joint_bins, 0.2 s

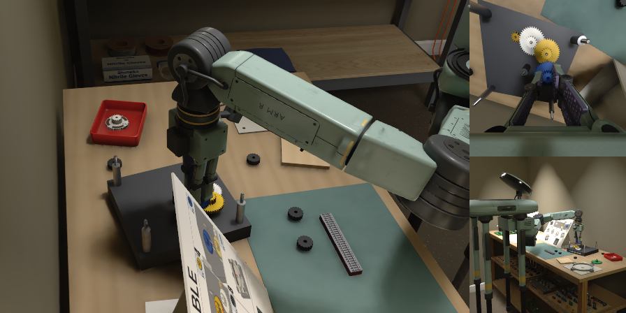R joints -53 105 79 95 74 99 109, 735 26 99, 0 0 -100, -44 90 0, 16. Torso joints 578. Base. Camera 880 662 703, -24 -74 -63, -96 25 7

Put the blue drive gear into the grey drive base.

128 126 130 130 130 126 127 0 128 128 128 128
